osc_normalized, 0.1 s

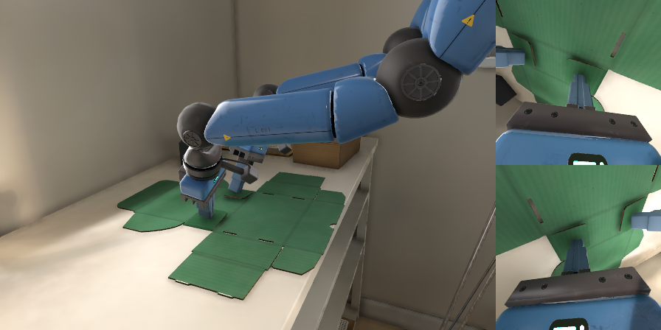R 623 46 25, 24 37 -90, -2 93 38, 0. L 620 185 24, 25 -36 -90, -1 93 -37, 0. Base. Camera 250 724 342, 42 -85 -32, -90 -44 -3

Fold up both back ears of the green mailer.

[0.000, 0.006, 0.019, -0.014, 0.010, 0.000, 1.00, -0.001, 0.003, 0.024, 0.000, 0.000, 0.000, 1.00, 0.000, 0.000, 0.000]
